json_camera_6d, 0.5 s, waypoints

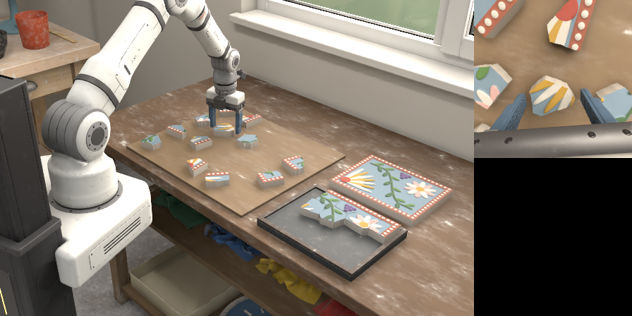R -36 -100 1827, -1 86 51, 87 25 -42, 81. Base. Camera 873, 1 -86 -51
{"arm": {"position": [-0.036, -0.100, 1.827], "rotation": [0.491, -0.441, 0.751, 0.871, 0.254, -0.420], "gripper": 0.081}, "base": [0.000, 0.000, 0.000]}

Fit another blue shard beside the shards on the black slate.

{"arm": {"position": [-0.036, -0.097, 1.829], "rotation": [0.491, -0.442, 0.751, 0.871, 0.254, -0.420], "gripper": 0.053}, "base": [0.000, 0.000, 0.000]}
